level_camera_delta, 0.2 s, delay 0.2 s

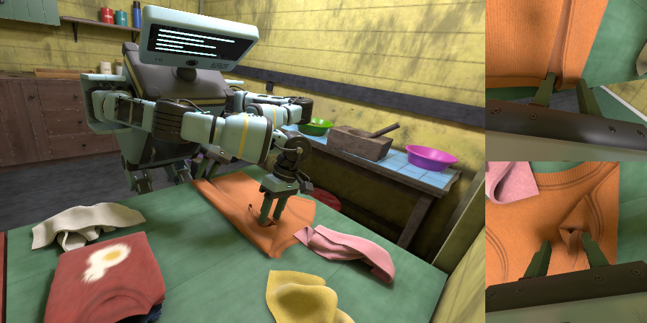R 125 397 535, -15 98 -12, -75 -19 -64, 50. L -88 395 714, -38 87 -33, -66 -50 -56, 36. Base. Camera 1203, 5 41 91, 99 -12 0

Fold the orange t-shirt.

R490499495507500492500 L503477501 B500500500
